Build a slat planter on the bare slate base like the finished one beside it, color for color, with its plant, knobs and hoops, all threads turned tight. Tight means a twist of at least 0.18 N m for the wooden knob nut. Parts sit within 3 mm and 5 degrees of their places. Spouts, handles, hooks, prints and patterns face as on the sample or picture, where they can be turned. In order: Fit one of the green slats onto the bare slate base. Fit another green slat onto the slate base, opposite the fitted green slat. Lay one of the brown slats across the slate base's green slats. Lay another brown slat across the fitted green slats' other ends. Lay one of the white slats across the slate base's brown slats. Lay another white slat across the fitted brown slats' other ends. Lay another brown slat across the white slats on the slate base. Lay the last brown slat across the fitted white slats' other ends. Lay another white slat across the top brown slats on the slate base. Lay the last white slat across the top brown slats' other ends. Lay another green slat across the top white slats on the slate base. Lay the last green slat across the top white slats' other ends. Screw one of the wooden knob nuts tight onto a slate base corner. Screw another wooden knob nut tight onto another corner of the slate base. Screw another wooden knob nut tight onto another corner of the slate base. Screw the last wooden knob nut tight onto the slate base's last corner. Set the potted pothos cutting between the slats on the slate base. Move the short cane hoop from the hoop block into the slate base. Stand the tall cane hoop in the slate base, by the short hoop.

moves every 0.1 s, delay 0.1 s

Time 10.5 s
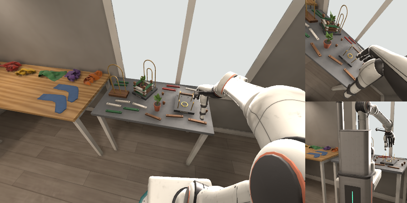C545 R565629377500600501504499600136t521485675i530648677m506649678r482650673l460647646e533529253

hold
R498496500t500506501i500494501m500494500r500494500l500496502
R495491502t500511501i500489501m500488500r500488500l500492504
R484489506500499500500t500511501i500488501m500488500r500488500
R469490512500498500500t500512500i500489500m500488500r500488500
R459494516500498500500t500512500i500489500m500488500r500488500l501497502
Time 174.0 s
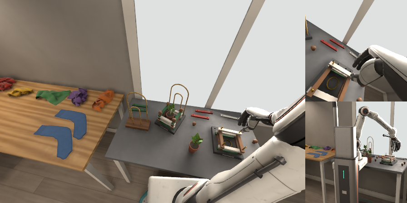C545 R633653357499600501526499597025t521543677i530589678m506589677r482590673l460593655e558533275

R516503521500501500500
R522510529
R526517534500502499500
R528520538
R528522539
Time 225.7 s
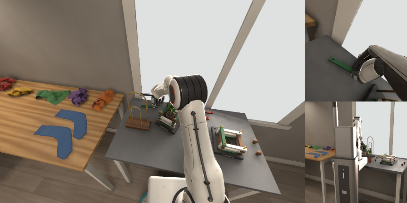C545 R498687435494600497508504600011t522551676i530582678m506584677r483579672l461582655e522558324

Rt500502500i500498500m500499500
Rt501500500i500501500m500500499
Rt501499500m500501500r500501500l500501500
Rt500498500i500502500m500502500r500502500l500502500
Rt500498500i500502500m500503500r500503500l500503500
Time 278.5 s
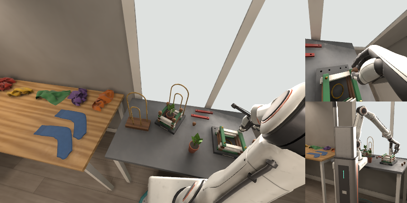C545 R635659357499600501583500556015t521550676i534584678m508588677r486560580l469559572e552532275

R499500498499518499500
R499500498499524500500
R500500499499529500500
R500499499498536499500
R500499499498542499500
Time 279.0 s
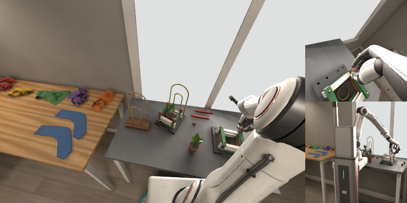C545 R635659357499600502599500515015t522549676i534584678m508588677r486560580l469559572e552532280

R501499499499546500500t500517495m500489496r499501499
R501499499499548500500
R501499500498548500500
R501499500498548501500
R501498499499548501500
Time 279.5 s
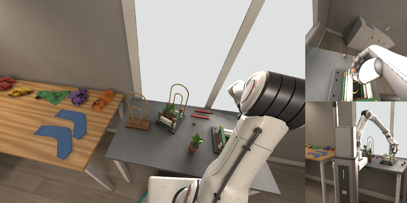C545 R636659357501600501580500440016t522548676i534584678m508587677r485561579l469559572e559541297

R501498499499547500500
R501499499500548500500
R501498499500547501500
R501498498500547501500
R501499499501548501500
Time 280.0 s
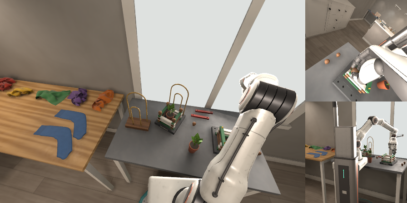C545 R636659357501600500490500400015t522549676i534584678m508587678r485561579l469559572e573557312

R500498498501547501500
R500498498501548501500
R500499498501547501500
R499498498501545500500
R499498498501537500500
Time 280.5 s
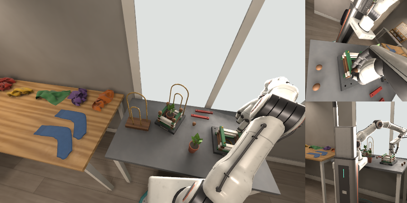C545 R637659356500600499415500447015t522549676i534584678m508587678r485561579l469559572e588568311

R499498499502525500500t500518494i498491497m500488494
R499498499502513500500
R499498499501504500500
hold
hold
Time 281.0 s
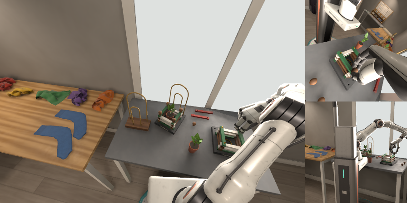C545 R637659356500600500402500478015t522549676i534584678m509587677r485561579l469559572e591566306

Rt500511497i499495499m500493497
R500498499501498500500t500502500i500499500m500499500
R500498499501496500500t500499500i500501500m500501500
R499498499500494500500t500498500i500501500m500501500
R499499500500487500500t500498499i499502499m500501499
R499499500500478500500t500498499i500502499m500502499
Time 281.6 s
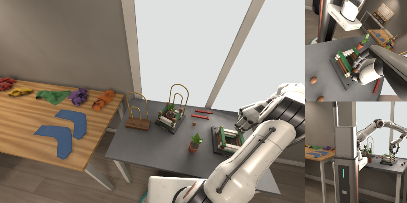C545 R637659356500600500403500475019t522547677i534586678m509589678r485561579l469559572e591566306

R500500500500466499500t500495500i500505500m500505500r500498503l501498503
R499500501499457499500i500505500r500498505l500498505
R498500501499452499500r501496507l501497509
R498499500499451500500t499498500m500499500r500498508
R498498500499451499500m500498500r500499506l501500504
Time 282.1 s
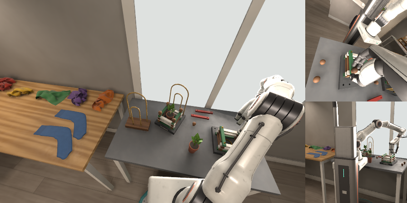C545 R637659357500600502440501420030t522542676i534592678m509594678r486558584l469557577e584566313

R498499499499451499500r500501505l501500502
R498498499499451499500r500500503l501500502
R498498499499451499500r500500503l500500502
R497498499499451499500r500500502l500500502
R497499499499451499500
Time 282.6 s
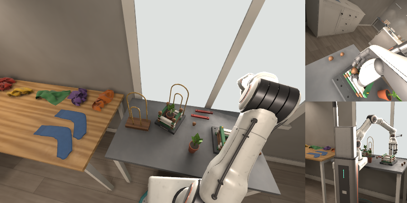C545 R636659357499600501528501404030t521541676i534592678m509592678r486557592l470556583e569552309

R498498499500451499500r500500501l501499501
R497498498500451499500
R497499497500451499500
R497499497500451500500
R498499497501451500500
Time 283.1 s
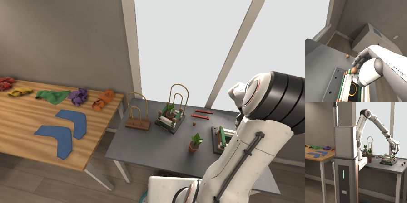C545 R636659357499600500593500464030t521541676i534592678m509592678r486557594l470555585e556537292

R498499497501454500500
R498499498501462499500
R498499498501470500500
R498499498501477500500
R500499498501481500500
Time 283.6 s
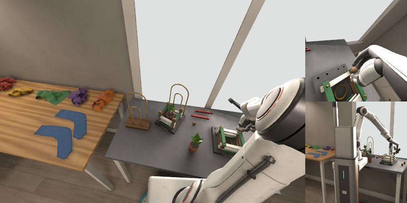C545 R635659357500600499594501535030t521541676i534592678m509592678r486557594l470555585e551532278

R500499499501486500500
R500499499501489500500
R499500499501490500500
R499500499501491500500
R499500499500492501500
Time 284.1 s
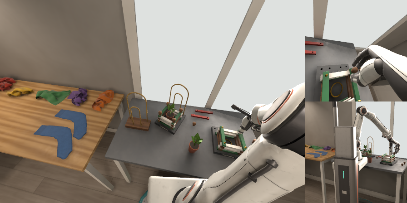C545 R635659356500600500578500563030t521541676i534592678m509592678r486557594l470555585e552532275

R499499500500491501500
R499499500501491500500
R499499500501491500500
R499499500500489500500
R499499500500487500500
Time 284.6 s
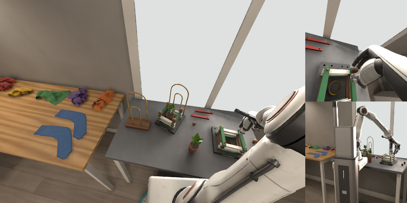C545 R635659356500600500566500575030t521541676i534592678m509593678r486557594l470555585e554532275

R500499500501484500500m500499500
R500499499501480501500
R500499499501475501500
R501499499501469500500
R501499499500463500500
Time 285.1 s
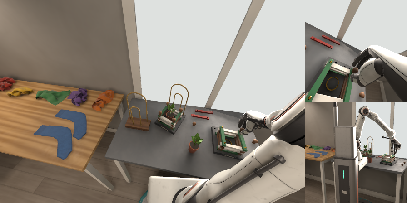C545 R635659356500600500536500593030t521541676i534592678m509592678r486557594l470555585e559533276

R501499498500457501500
R501500498500454501500
R502501498500453502500
R502501498499452502500
R502501498499453501500
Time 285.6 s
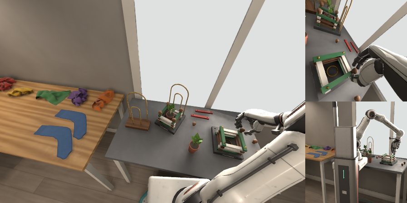C545 R636658356501600501456500590030t521541676i534592678m509592678r486557594l470555585e576542283

R501500499499459501500
R500500499498470501500
R500500499498482501500
R500500499498493501500
hold
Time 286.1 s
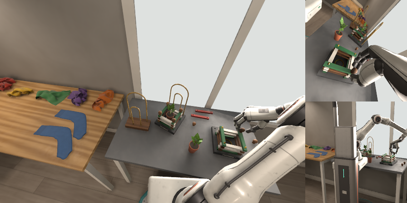C545 R636659356501600502410500544030t521541676i534592678m509592678r486557594l470555585e588554293

R499500498
hold
hold
Rt500502500i500498500m500497500
Rt500504500i500497500m500495500
R499499499500501500500i500497500m500495500
